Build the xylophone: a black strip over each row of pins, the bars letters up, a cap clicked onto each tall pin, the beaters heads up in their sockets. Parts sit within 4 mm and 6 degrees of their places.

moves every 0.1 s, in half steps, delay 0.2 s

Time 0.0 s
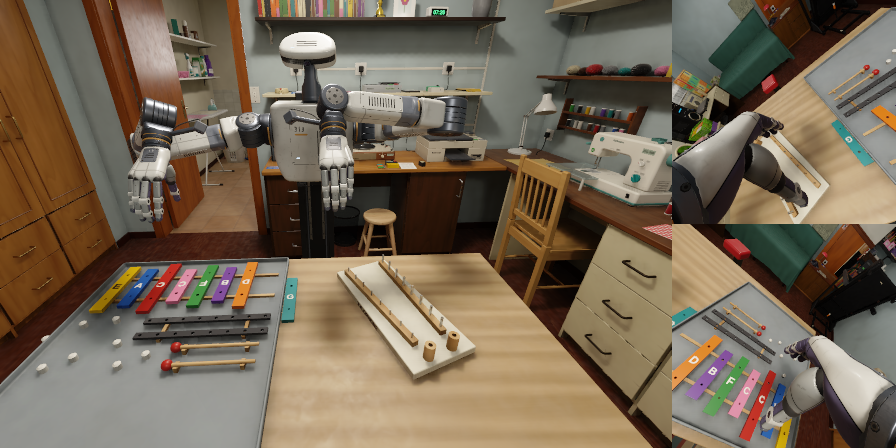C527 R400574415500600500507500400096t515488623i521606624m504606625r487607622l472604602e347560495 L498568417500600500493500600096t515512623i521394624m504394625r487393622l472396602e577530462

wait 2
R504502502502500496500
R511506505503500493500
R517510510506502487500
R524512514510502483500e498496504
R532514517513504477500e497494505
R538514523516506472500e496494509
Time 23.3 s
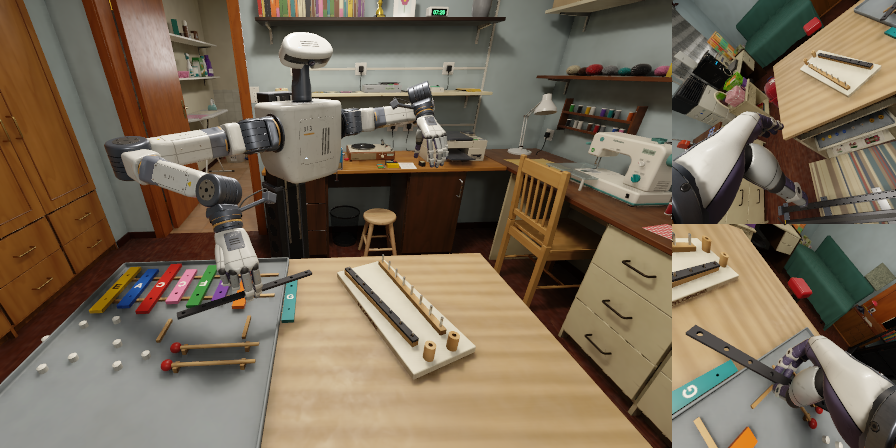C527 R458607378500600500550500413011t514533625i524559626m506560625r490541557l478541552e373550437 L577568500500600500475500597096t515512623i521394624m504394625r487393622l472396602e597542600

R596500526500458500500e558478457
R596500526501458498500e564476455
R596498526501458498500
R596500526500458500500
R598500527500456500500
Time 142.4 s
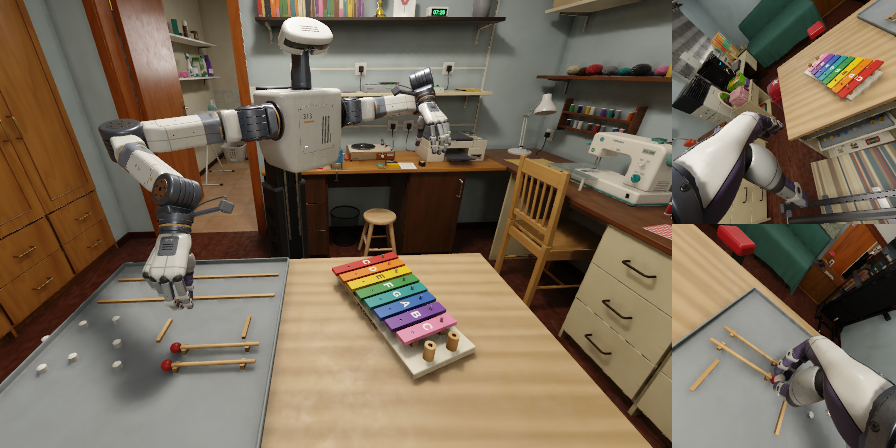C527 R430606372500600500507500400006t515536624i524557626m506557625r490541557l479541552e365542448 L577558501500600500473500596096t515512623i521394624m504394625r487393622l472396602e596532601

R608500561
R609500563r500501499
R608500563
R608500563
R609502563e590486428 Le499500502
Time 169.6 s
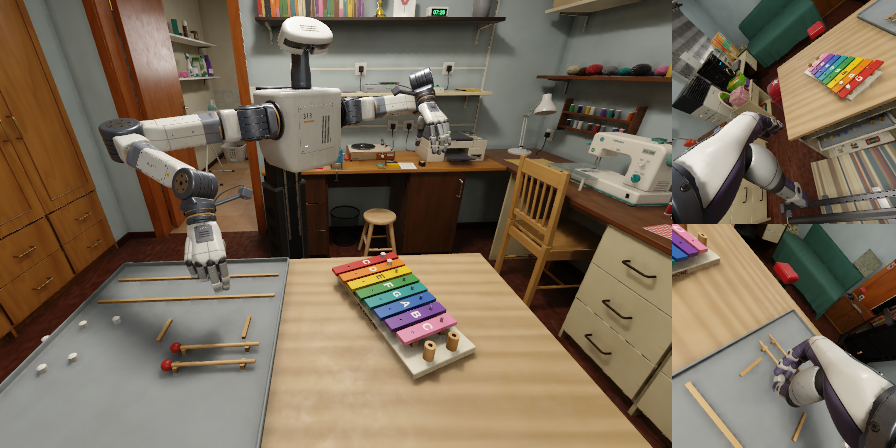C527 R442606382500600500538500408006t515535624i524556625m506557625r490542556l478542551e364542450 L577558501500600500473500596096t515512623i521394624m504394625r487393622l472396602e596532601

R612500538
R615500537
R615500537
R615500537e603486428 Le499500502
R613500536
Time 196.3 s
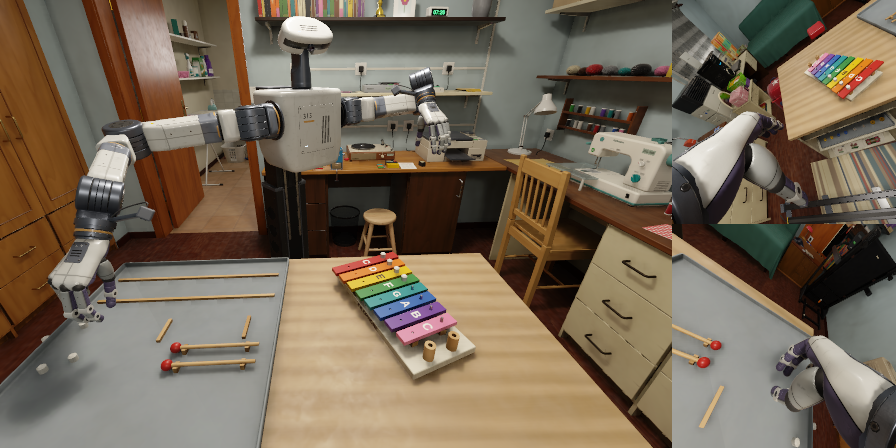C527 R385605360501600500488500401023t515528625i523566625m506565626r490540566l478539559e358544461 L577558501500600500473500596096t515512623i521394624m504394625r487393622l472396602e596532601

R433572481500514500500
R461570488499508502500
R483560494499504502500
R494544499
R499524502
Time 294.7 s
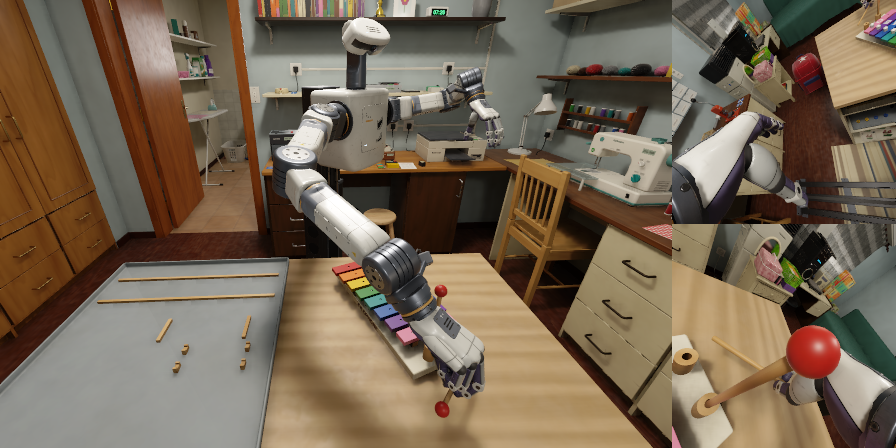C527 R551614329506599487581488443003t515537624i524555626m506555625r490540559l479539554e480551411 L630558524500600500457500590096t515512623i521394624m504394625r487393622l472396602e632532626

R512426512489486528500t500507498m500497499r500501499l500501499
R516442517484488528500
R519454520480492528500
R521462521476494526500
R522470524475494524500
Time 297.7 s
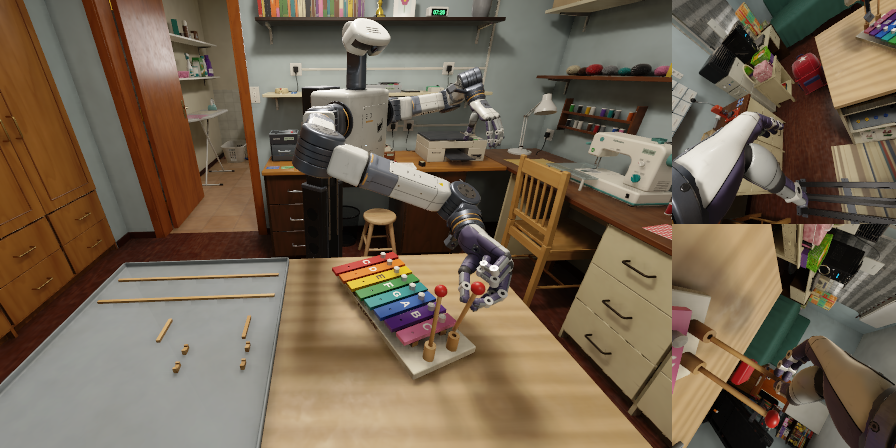C527 R562591350442536427581517444003t515537624i524555626m506555626r490541558l478541552e493540409 L630558524500600500457500590096t515512623i521394624m504394625r487393622l472396602e632533625

hold
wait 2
R499502497
R500504496
R500506496
R500506496
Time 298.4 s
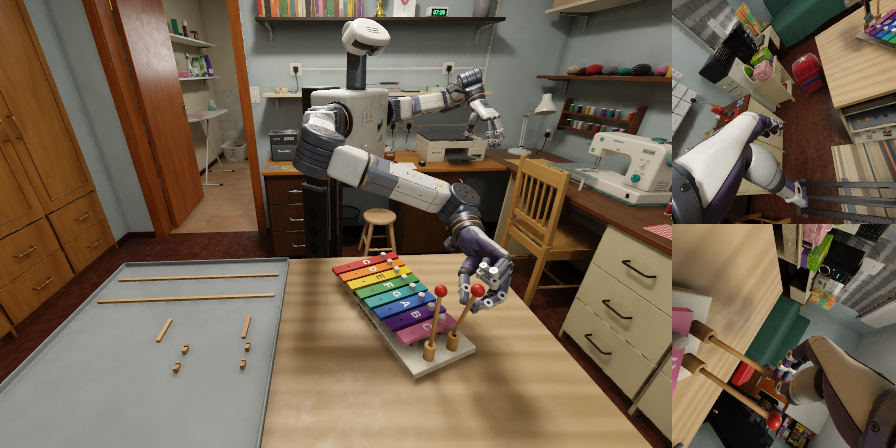C527 R562592350442536426581517444003t515537624i524555626m506555626r490541558l478541552e493540409 L630558524500600500457500590096t515512623i521394624m504394625r487393622l472396602e632533625

R498506495
hold
R501502503493500501500
R503500512483500503500e515500501
R505502522478500505500
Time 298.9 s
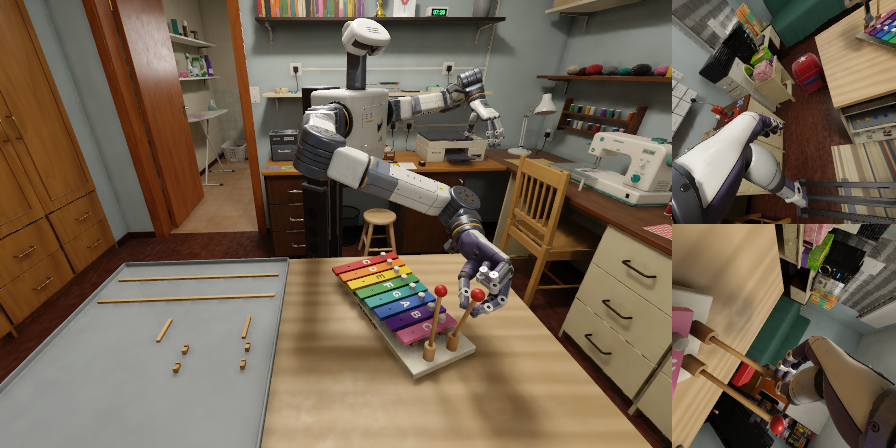C527 R561593349442535426581516444003t515537624i524555626m506555626r490541558l478541552e494541409 L630558524500600500457500590096t515512623i521394624m504394625r487393622l472396602e632533625

R505500522476500504500
R503502517
R501500507493500501500
hold
hold
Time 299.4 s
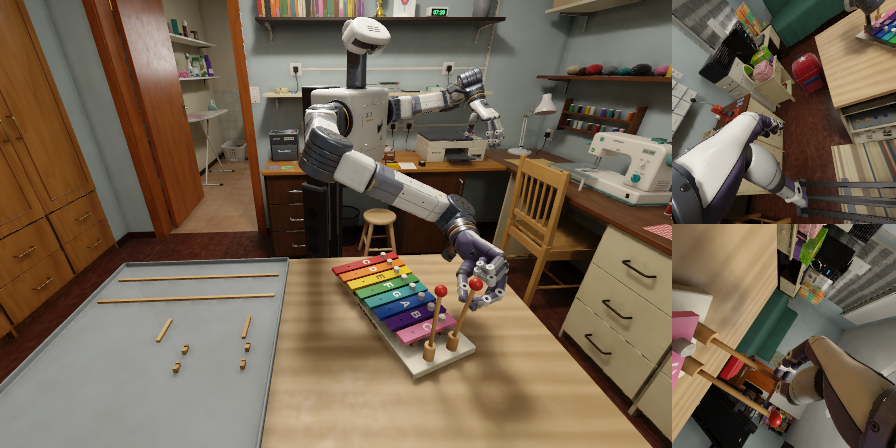C527 R562593353442522422581510442003t515537624i524555626m506555626r490541558l478541552e497542409 L630558524500600500457500590096t515512623i521394624m504394625r487393622l472396602e632532626

hold
hold
R503502512490500502500
R505504522480500504500
R506506529475500506500
R507506528476500504500
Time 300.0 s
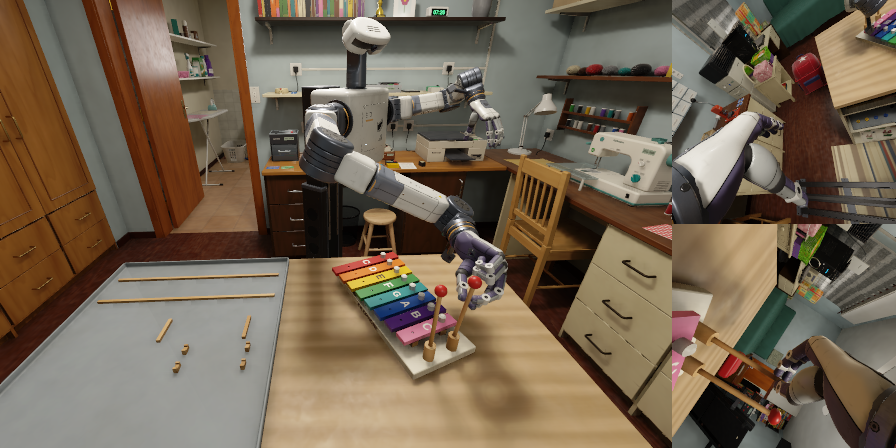C527 R562593355441516421581508442003t515537624i524555626m506555626r490541558l478541552e498543410 L630558524500600500457500590096t515512623i521394624m504394625r487393622l472396602e632532626

R505508527479500503500
R503508521483500503500
hold
hold
R500500500
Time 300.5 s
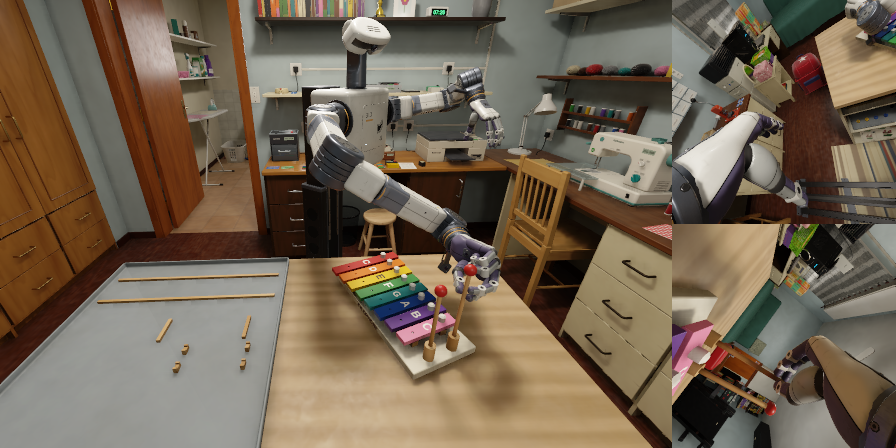C527 R563594360441502419581501441003t515537624i524555626m506555626r490541558l478541552e503547410 L630558524500600500457500590096t515512623i521394624m504394625r487393622l472396602e632532626

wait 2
R501508503498500499500
R501516503496500500500
R501526503
R500528500
R500522500
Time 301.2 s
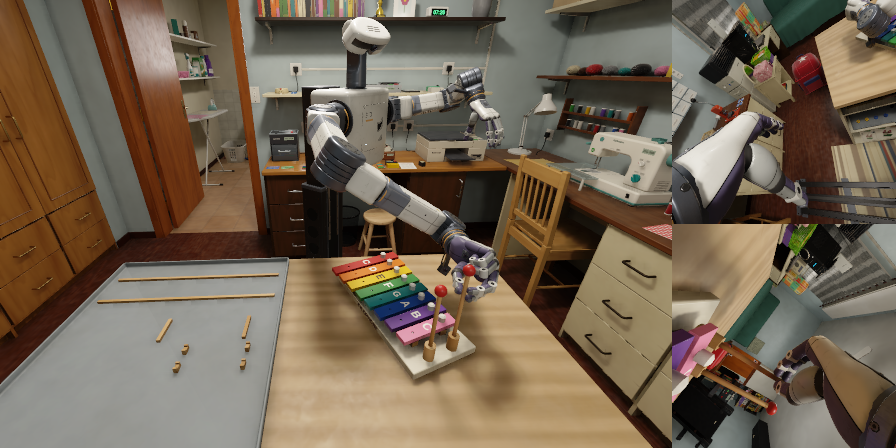C527 R564596361441501419581499441003t515537624i524555626m506555626r490541558l478541552e505549411 L630558524500600500457500590096t515512623i521394624m504394625r487393622l472396602e632532626

R500514500
hold
hold
R500500500
hold
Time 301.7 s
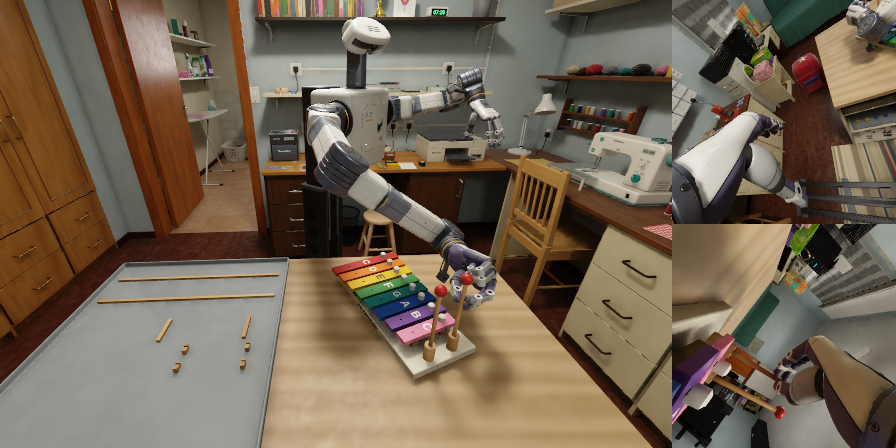C527 R564600361441500419581499441003t515537624i524555626m506555626r490541558l478541552e505551411 L630558524500600500457500590096t515512623i521394624m504394625r487393622l472396602e632532626

hold
Rt500504499i500498499m500498499
Rt499500500i500499500m500499500
Rt500498500i500502500m500502500
Rt500496500i500504500m500505500
Rt500490500i500512500m500512500r500500502l500500502
Rt500489500i500513500m500512500
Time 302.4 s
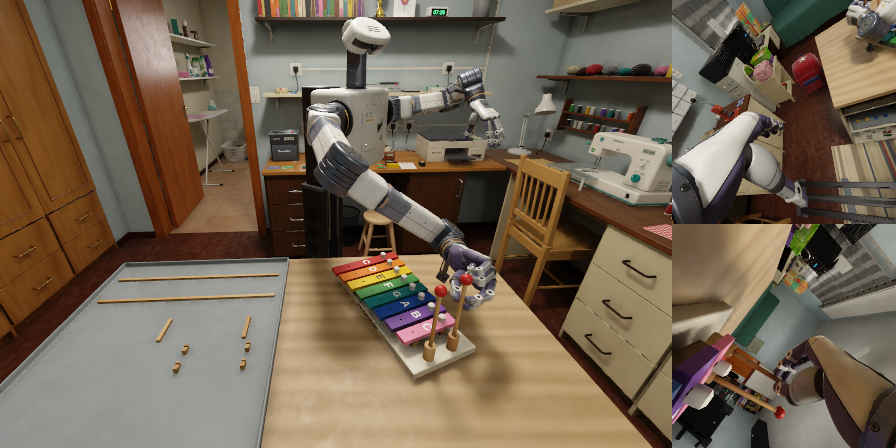C527 R564600361441500419581499441007t514535625i524557626m506557626r490541558l478541552e505551411 L630558524500600500457500590096t515512623i521394624m504394625r487393622l472396602e632532626

Rr500499506l501498505
hold
Rt501499500i500501500r500499505l500499504
Rl500500502
Rl500500502
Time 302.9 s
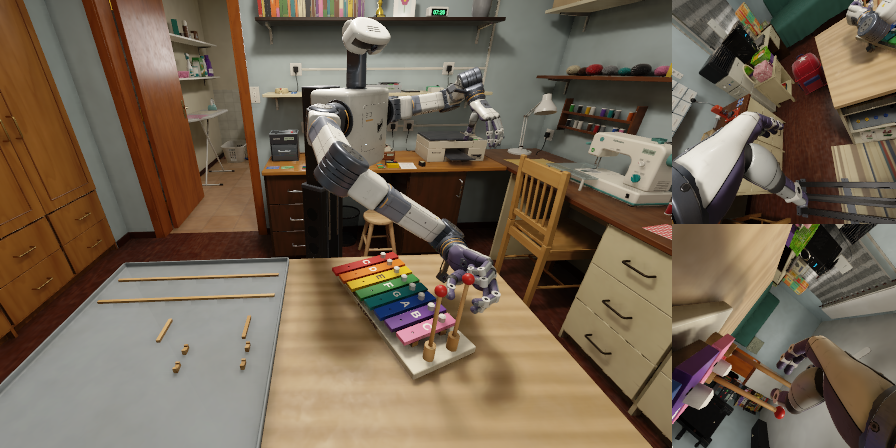C527 R564600361441500419581499441030t514524625i524570626m506569626r491540564l479539558e505551411 L630558524500600500457500590096t515512623i521394624m504394625r487393622l472396602e632532626

hold
R505500507e511492501
R514498518e519494502
R525494532
R532492544
R539480554t500489500i500511500m500511500
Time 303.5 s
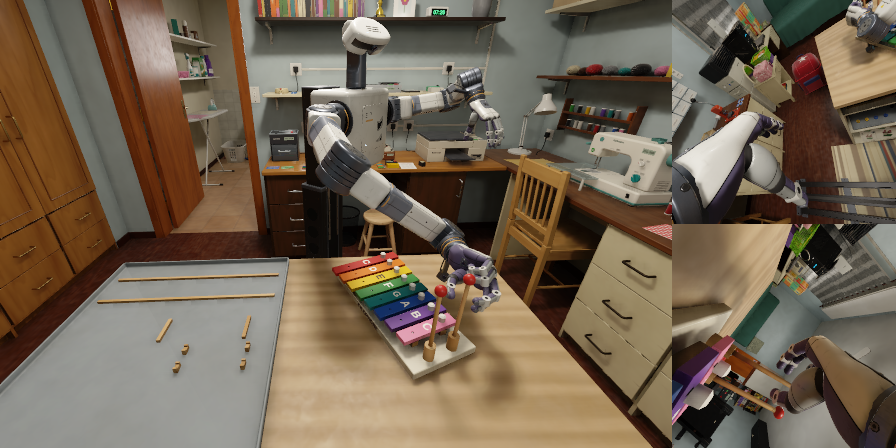C527 R565600363441500419581499441030t515524625i524570626m506569626r490540566l479539560e508550412 L630558524500600500457500590096t515512623i521394624m504394625r487393622l472396602e632532626

R539458557t500485500i500515500m500515500
R537434549
R527418537e512458499
R517420526
R512430517
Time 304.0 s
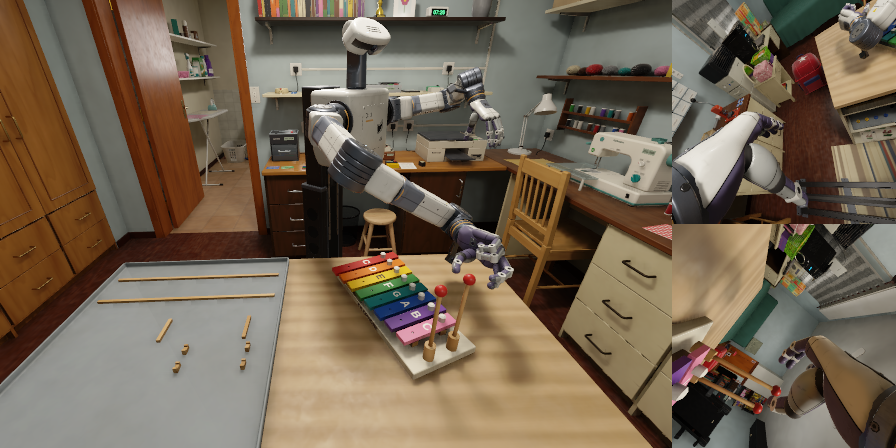C527 R573592374441500419581499441056t515511625i524583626m506583626r490540566l479539560e513548413 L630558524500600500457500590096t515512623i521394624m504394625r487393622l472396602e632532626

R510446511
R509460509
R505474507
hold
hold
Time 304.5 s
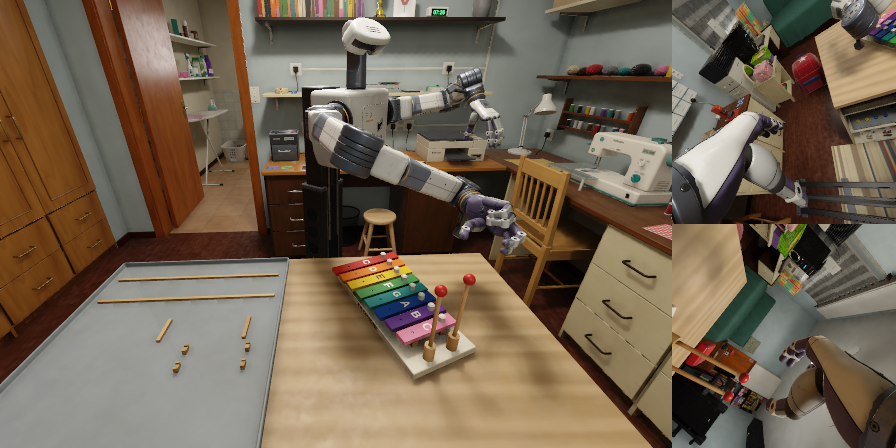C527 R577576378441501419581499441060t515509625i524584626m506584626r490540566l479539560e514540412 L630558524500600500457500590096t515512623i521394624m504394625r487393622l472396602e632532626

hold
hold
hold
R500500500
hold
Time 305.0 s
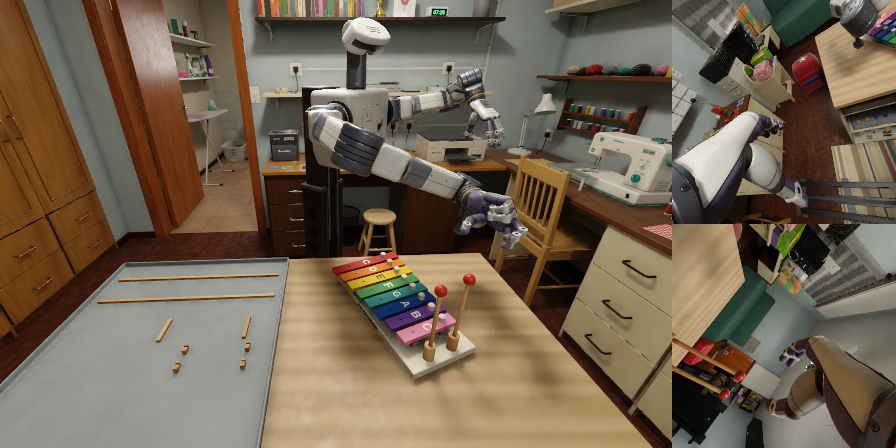C527 R577575379441500419581499441060t515509625i524584626m506584626r490540566l479539560e514540412 L630558524500600500457500590096t515512623i521394624m504394625r487393622l472396602e632532626

hold
hold
hold
hold
hold
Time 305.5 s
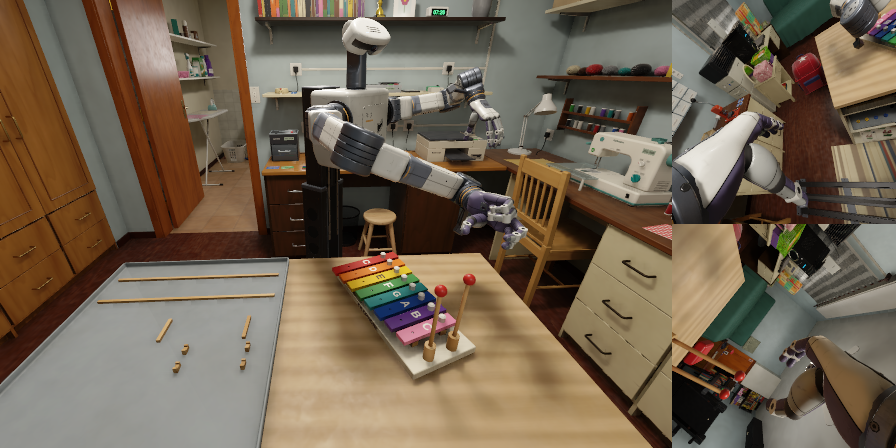C527 R577575379441500419581499441060t515509625i524584626m506584626r490540566l479539560e514540412 L630558524500600500457500590096t515512623i521394624m504394625r487393622l472396602e632532626

done
